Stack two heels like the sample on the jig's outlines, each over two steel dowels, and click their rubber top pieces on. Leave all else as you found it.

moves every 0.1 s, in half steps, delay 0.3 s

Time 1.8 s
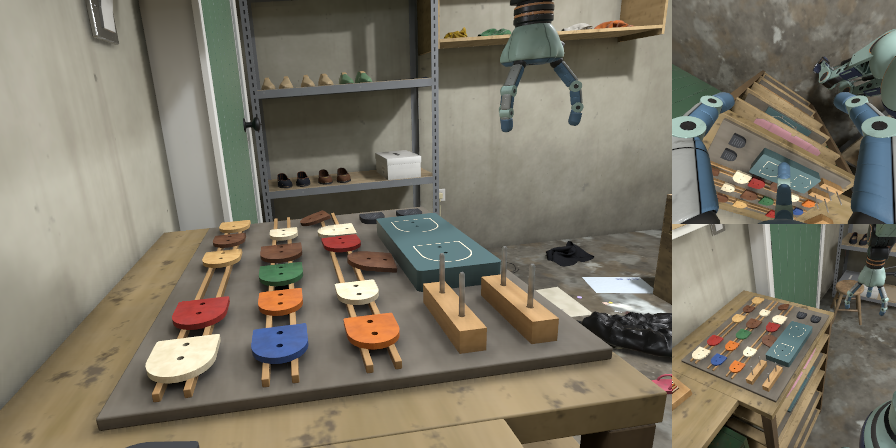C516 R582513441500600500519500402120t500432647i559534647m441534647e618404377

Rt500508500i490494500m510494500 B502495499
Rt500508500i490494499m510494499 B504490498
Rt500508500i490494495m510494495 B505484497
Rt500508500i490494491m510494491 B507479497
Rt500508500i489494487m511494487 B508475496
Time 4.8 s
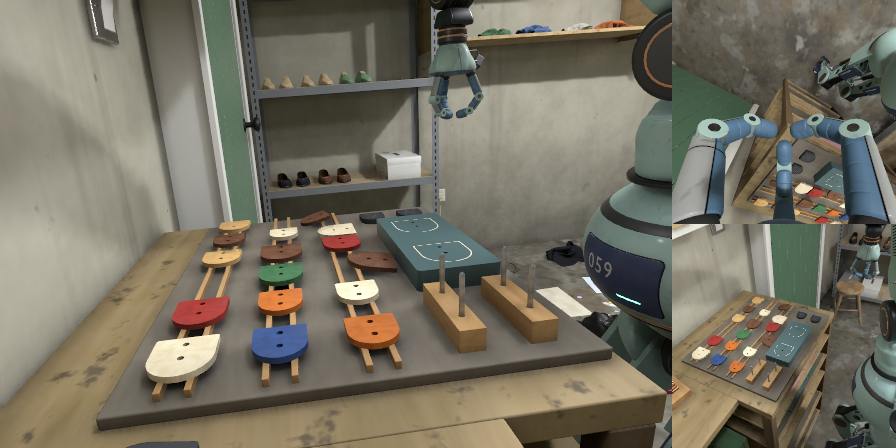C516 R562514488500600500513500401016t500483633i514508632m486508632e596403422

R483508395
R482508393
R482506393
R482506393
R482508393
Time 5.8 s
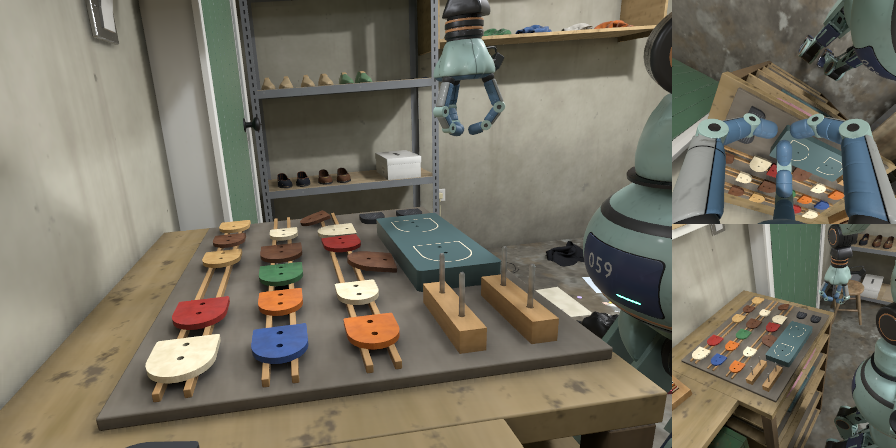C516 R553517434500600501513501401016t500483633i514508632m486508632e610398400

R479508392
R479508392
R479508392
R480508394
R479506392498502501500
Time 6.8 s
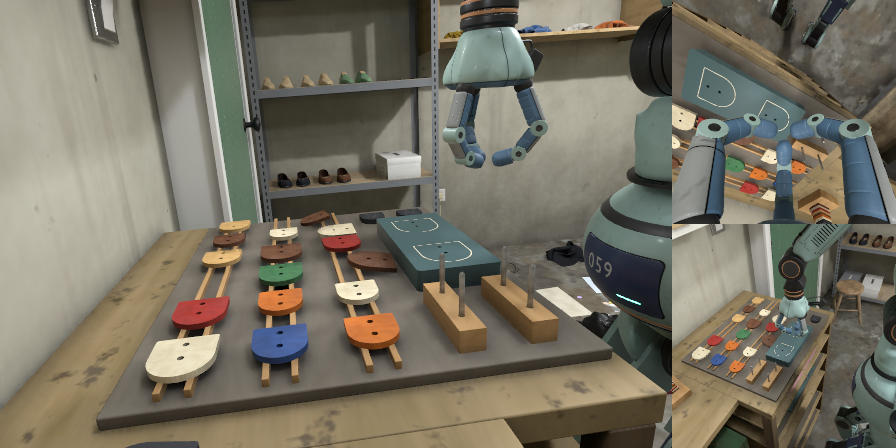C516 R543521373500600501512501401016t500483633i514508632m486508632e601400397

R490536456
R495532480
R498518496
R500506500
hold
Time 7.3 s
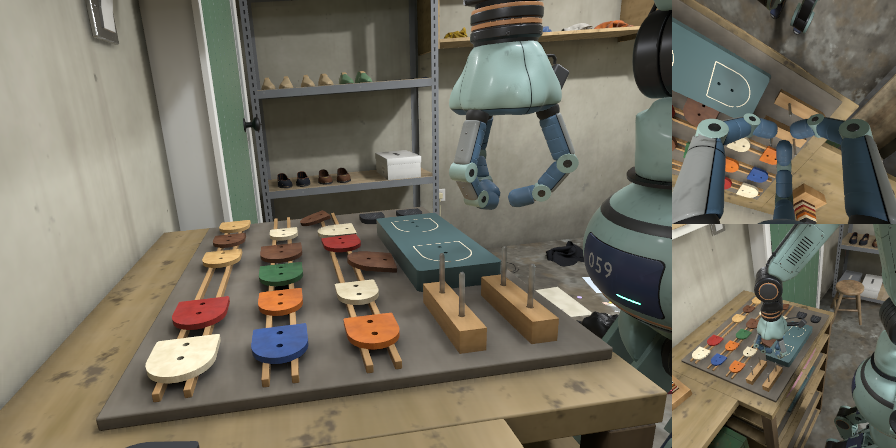C516 R540529354500600501512501401016t500483633i514508632m486508632e589404388

hold
R502508499
R504518498
R505532497
R505540497
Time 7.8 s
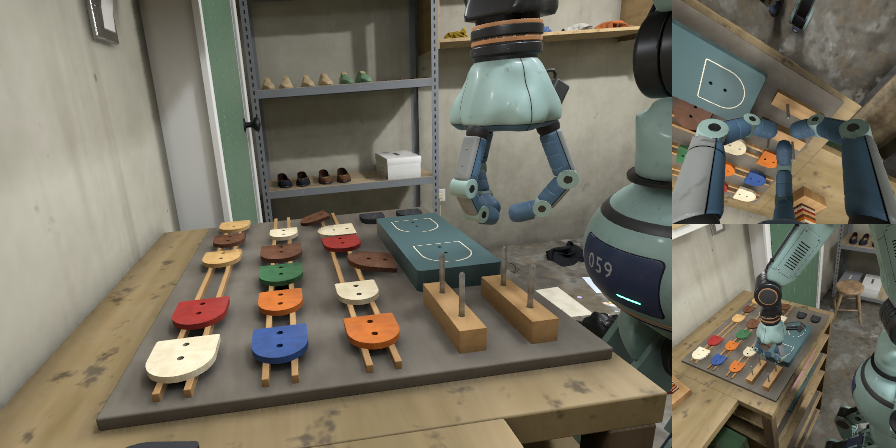C516 R540531353500600500512500401016t500483633i514508632m486508632e588404388

R504542498
R502540499
R500530500
R500518500
R501510502
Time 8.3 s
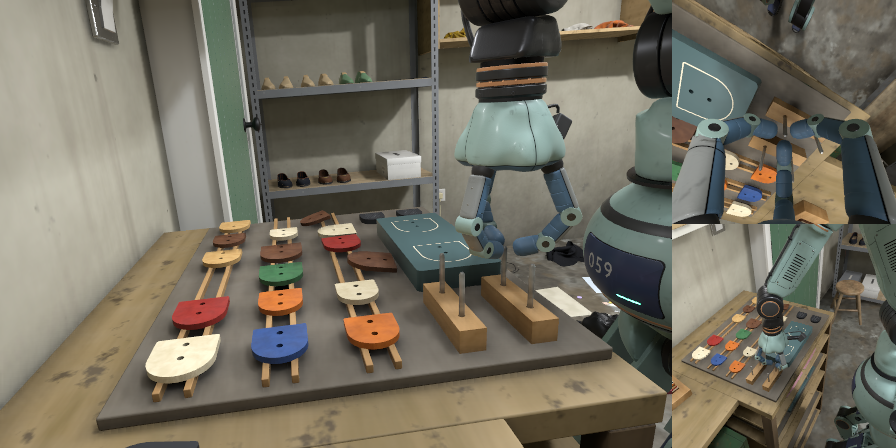C516 R542541353500600500512500401016t500483633i514508632m486508632e582408384

hold
R500500500
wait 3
Rt500505500i496498500m504498500
hold
Rt500505500i496498500m504498500
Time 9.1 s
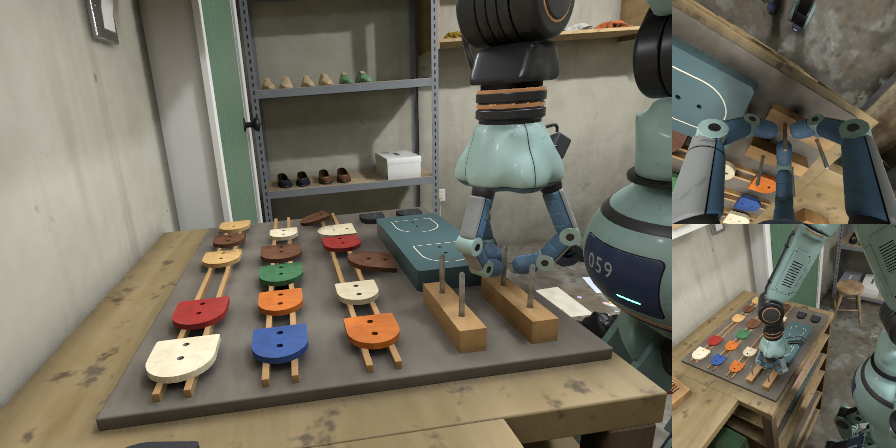C516 R542544353500600500512500401016t500483633i514508632m486508632e580409383

Rt500505500i496497500m504497500
Rt500504500i496498500m504497500
Rt500505500i496497500m504497500
Rt500501500i499500500m501500500
Rt500504496i494497495m505497495
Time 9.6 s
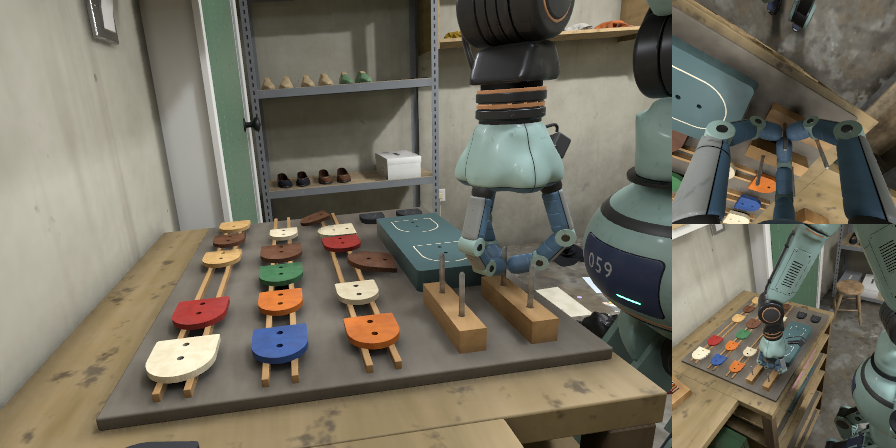C516 R542544353500600500512500401005t500490633i509505633m491505632e580409383

Rt500508493i489493490m511494490
Rt500511491i485491486m515491486
Ri486492488m514492488
Rm514492488
Rt500510493
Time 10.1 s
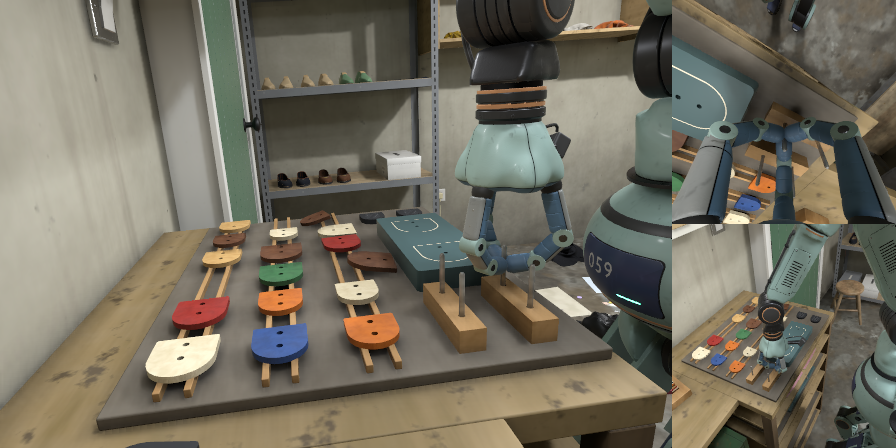C516 R542544353500600500512500401000t500493631i507504632m493504631e580409383

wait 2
R500488500
R500476500
R500462500
R499450503
R498448519
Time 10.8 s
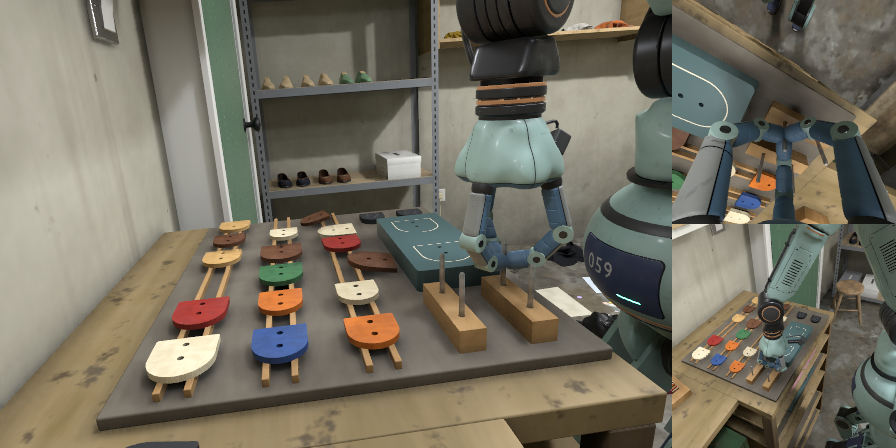C516 R542541353500600500512500401000t500493632i507504632m493504631e582408384

R492454539
R484470568
R478488588
R474498602
R475502605
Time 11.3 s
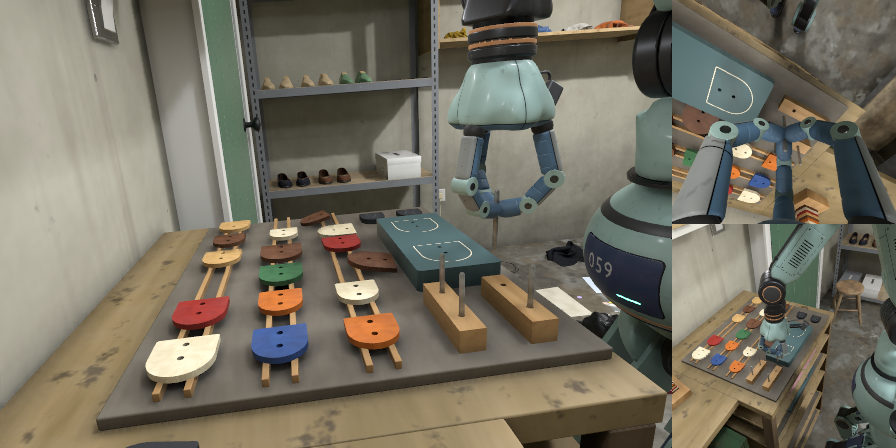C516 R540529361500600500512500401000t500493631i507504632m493504631e591403392

R475502605
R476500603
R476502598
R478506588
R484514559
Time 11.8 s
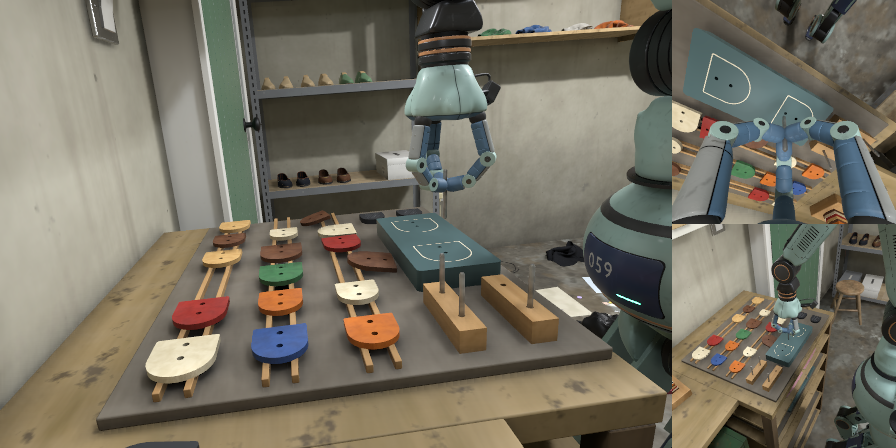C516 R533529389500600499512499401000t500493631i507504632m493504631e591402398

R492518530
R497512512
hold
hold
hold
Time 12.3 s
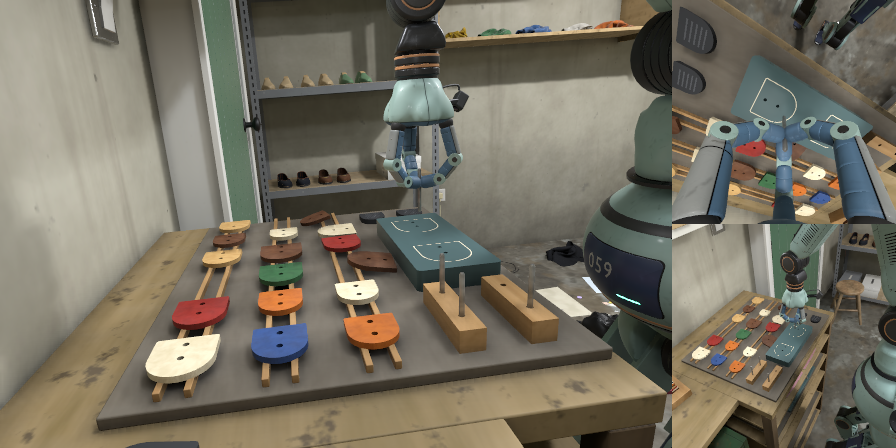C516 R529532403500600500512500401000t500493631i507504632m493504631e587404401

R500502500
R499506503
R497510504497500499500
R498510505
R498508505
R500508504
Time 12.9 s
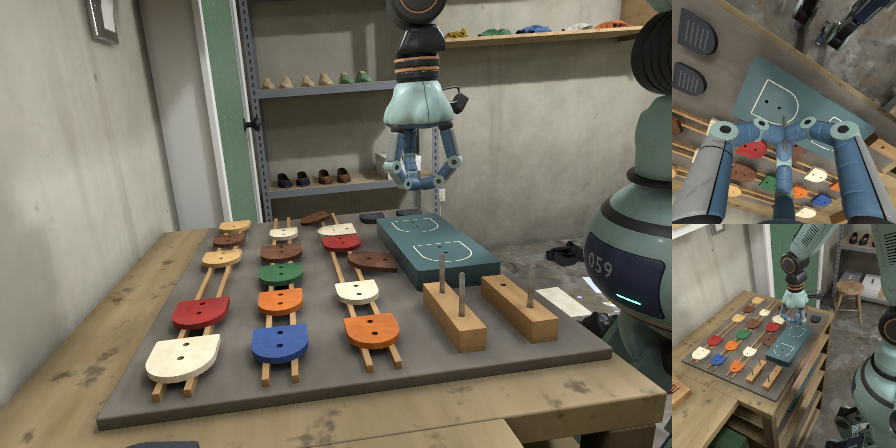C516 R529533404500600500512500401000t500493631i507504632m493504631e585404402

R500510504i485491487
R498510505498500501500
R498510505
R500510504
R501510502499500498500
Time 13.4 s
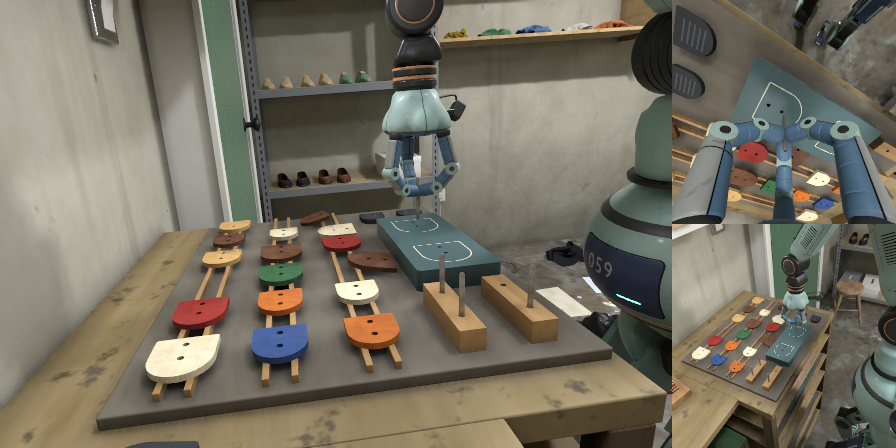C516 R529536405500600499512499401000t500493632i507504632m493504631e583405402

R500510500
R498510501
R500510500
R500512500
R500514500
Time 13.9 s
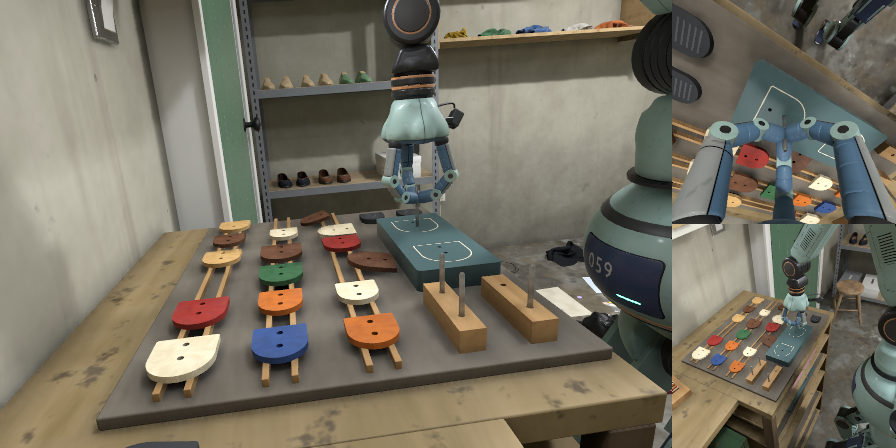C516 R528538406501600498512498401000t500493631i507504632m493504631e580406403

R500514500
R500514500
R500516500
R500516500
R500514500
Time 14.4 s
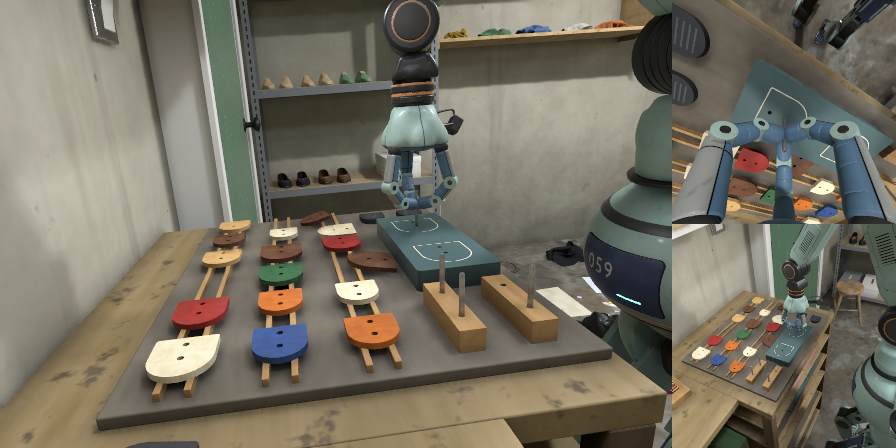C516 R528540406501600498512498401000t500493631i507504631m493504631e579407403

hold
hold
hold
R500500500
hold
